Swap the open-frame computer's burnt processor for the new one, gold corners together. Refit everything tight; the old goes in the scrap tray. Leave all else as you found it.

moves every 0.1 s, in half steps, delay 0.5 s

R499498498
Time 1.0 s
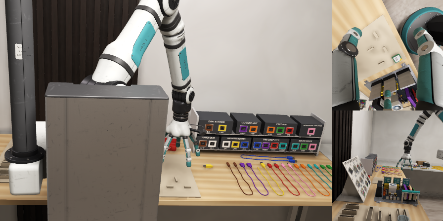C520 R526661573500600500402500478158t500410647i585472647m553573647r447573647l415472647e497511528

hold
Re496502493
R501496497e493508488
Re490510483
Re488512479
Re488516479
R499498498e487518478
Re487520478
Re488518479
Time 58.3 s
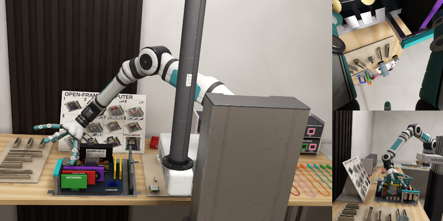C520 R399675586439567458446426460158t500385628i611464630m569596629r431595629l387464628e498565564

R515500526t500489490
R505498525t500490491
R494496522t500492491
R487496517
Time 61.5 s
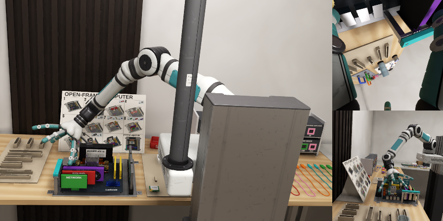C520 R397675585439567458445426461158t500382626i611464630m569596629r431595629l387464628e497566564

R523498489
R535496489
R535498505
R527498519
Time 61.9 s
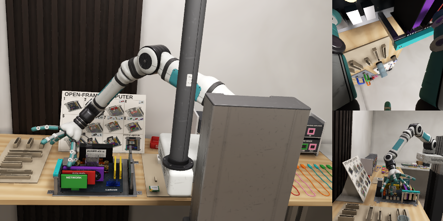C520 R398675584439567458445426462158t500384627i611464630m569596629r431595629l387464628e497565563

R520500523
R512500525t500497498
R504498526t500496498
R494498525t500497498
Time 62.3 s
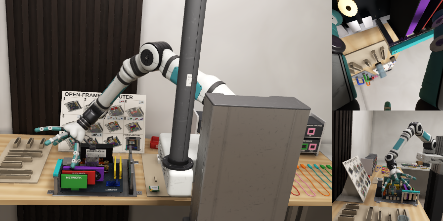C520 R403675583438567458445426462158t500385628i611464630m569596629r431595629l387464628e499561564

R486498515
R483498507
R479496500
R475496494
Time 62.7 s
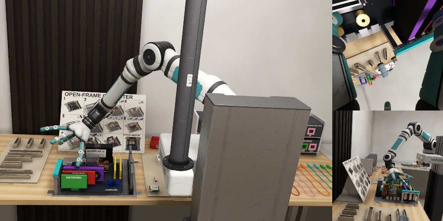C520 R406676588439567458444426463158t500383627i611464630m569596629r431595629l387464628e501562566

R472496484
R478496474t500500499
R490496467
R507496464t500499499
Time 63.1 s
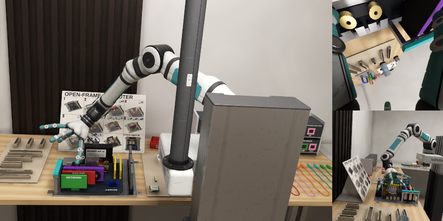C520 R403676591439568458444426462158t500382627i611464630m569596629r431595629l387464628e500565567

R524496470
R534496483t500499499
R535498505
R527500519
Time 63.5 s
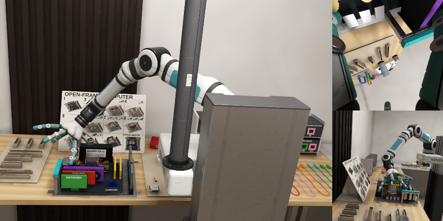C520 R398675586439567458445426461158t500384628i611464630m569596629r431595629l387464628e497566564

R520500523
R511498523
R501498522t500499499
R493498520
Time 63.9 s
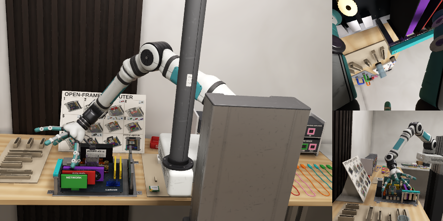C520 R403675582439567458445426462158t500384627i611464630m569596629r431595629l387464628e499562563

R486498515t500499500
R481496507
R478496499
R475496494
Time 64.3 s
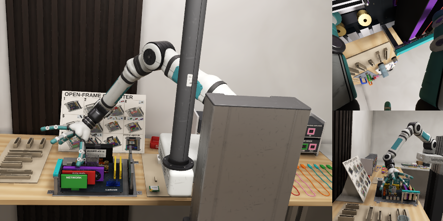C520 R406676588439567458444426463158t500383627i611464630m569596629r431595629l387464628e501562566

R473496486
R476496475t500502501
R489498465
R506498462
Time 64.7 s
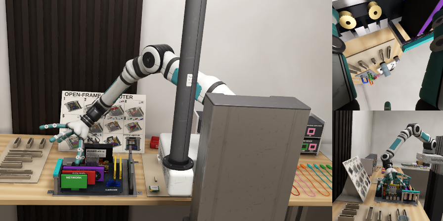C520 R403676591439568459444426462158t500381626i611464630m569596629r431595629l387464628e500565567

R524496470
R535496484
R535498505
R527498519
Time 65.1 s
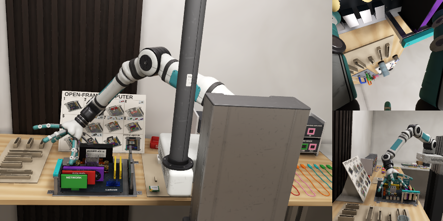C520 R398675587439567458445426461158t500383627i611464630m569596629r431595629l387464628e498567565

R520500523
R511500523t500499499
R501498522
R492498518
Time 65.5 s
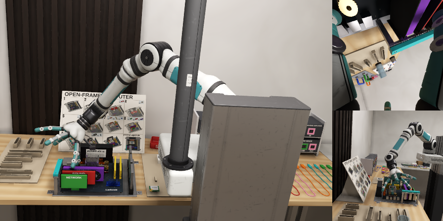C520 R403675582439567458445426462158t500383627i611464630m569596629r431595629l387464628e499562563

R485498514
R484496509
hold
hold
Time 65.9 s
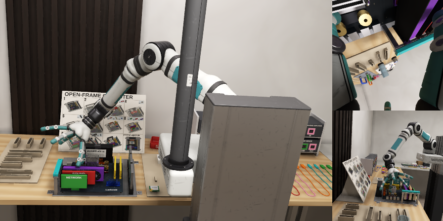C520 R406676588439567458444426463158t500383627i611464630m569596629r431595629l387464628e501562566

hold
hold
R490498494
R481498495
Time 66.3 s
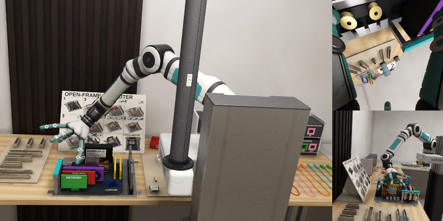C520 R404676591439568458444426462158t500383627i611464630m569596629r431595629l387464628e500565567

R476496495
R479490496
R488476488
R496464474
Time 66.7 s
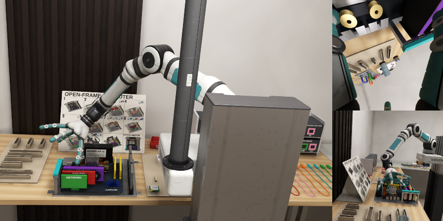C520 R403676591439567459445426461158t500383627i611464630m569596629r431595629l387464628e500566567

R504474444
R506494423
R503516442
R505528476
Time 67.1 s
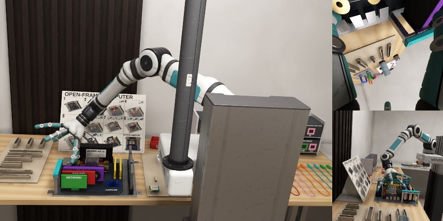C520 R399675590439567458445426462158t500383627i611464630m569596629r431595629l387464628e498568566

R513522495
R522506499
R531498498
R537498497
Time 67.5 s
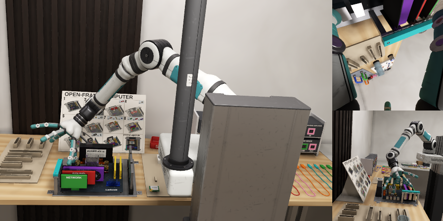C520 R399671578439567458445426462158t500383627i611464630m569596629r431595629l387464628e498560561

R540500493t500493495
R539502491t500488491
R533504492t500483488
R523506496t500480485
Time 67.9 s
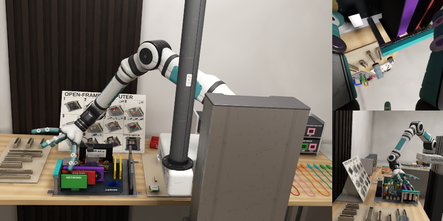C520 R401675577438566458446425461158t500389631i611464630m569596629r431595629l387464628e498560561

R513504499t500478482
R504502500t500483484
R499498491t500496496
R497498488t500498498
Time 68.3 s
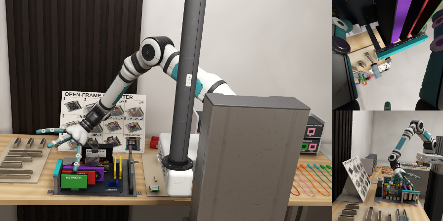C520 R406674575438566458447425461158t500397636i611464630m569596629r431595629l387464628e500557561

R497496502t500501500
R499496519
R501498525
R496496525
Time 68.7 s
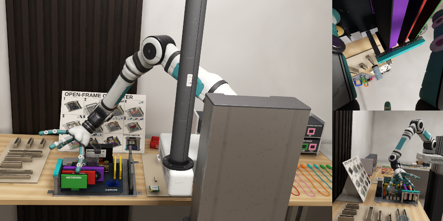C520 R408676574439567458445426462158t500382626i611464630m569596629r431595629l387464628e500556561

R488496519
R481496511
R477496504
R475498494
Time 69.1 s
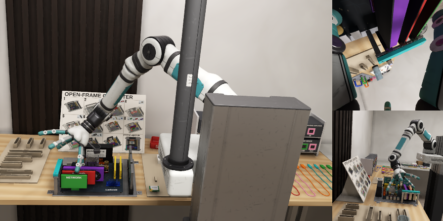C520 R408676576439567458444426463158t500384627i611464630m569596629r431595629l387464628e500557561

R476498484
R481496476
R494498471
R506498471
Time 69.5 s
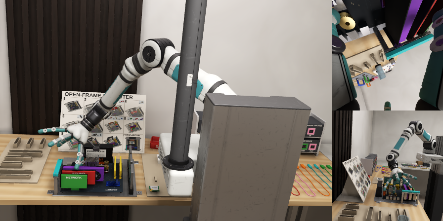C520 R405675581439568459444427462158t500383627i611464630m569596629r431595629l387464628e499559562

R518500471
R527500479
R532502491t500496497
R531502505t500494496
